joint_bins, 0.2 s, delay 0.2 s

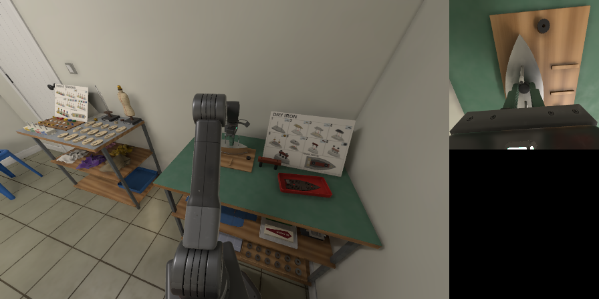R joints 20 54 48 0 78 102, 656 -291 74, 0 0 -100, -84 54 0, 23. Torso joints 346. Camera -84 -26 603, 77 -23 -60, -28 -96 0

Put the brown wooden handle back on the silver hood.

128 127 127 128 129 128 95 128
